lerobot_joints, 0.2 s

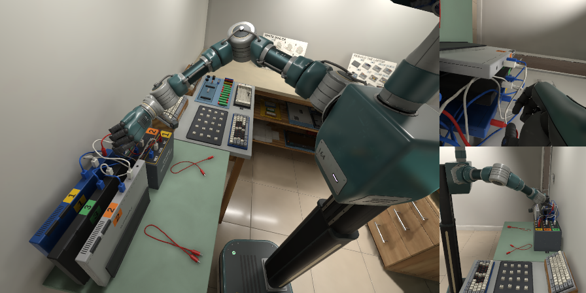R joints 99 48 -127 86 31 21 -5, 674 -129 252, 82 22 -53, -18 98 12, 7, tips 18 31 106, 18 63 108, 6 43 74, -10 40 66, -21 39 59. Torso joints 792. Base. Camera 440 329 716, -14 -72 -68, -99 4 16
{"j1.pos": 98.7, "j2.pos": 48.3, "j3.pos": -127.5, "j4.pos": 86.4, "j5.pos": 31.4, "j6.pos": 21.0, "j7.pos": -5.5, "grip.pos": 7, "thumb_x.pos": 17.8, "thumb_y.pos": 31.1, "thumb_z.pos": 106.4, "index_x.pos": 17.8, "index_y.pos": 62.8, "index_z.pos": 107.7, "middle_x.pos": 6.1, "middle_y.pos": 42.9, "middle_z.pos": 74.3, "ring_x.pos": -9.5, "ring_y.pos": 39.9, "ring_z.pos": 66.1, "little_x.pos": -21.2, "little_y.pos": 39.2, "little_z.pos": 59.4, "t1.pos": 792.4, "forward.pos": 0.0, "left.pos": 0.0, "turn_left.pos": 0.0}

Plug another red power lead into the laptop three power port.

{"j1.pos": 100.9, "j2.pos": 49.6, "j3.pos": -128.6, "j4.pos": 88.8, "j5.pos": 30.7, "j6.pos": 20.3, "j7.pos": -4.3, "grip.pos": 6, "thumb_x.pos": 17.9, "thumb_y.pos": 31.7, "thumb_z.pos": 105.9, "index_x.pos": 18.0, "index_y.pos": 62.2, "index_z.pos": 107.7, "middle_x.pos": 5.7, "middle_y.pos": 43.3, "middle_z.pos": 74.3, "ring_x.pos": -9.6, "ring_y.pos": 40.0, "ring_z.pos": 65.7, "little_x.pos": -21.0, "little_y.pos": 39.2, "little_z.pos": 59.4, "t1.pos": 792.3, "forward.pos": 0.0, "left.pos": 0.0, "turn_left.pos": 0.0}
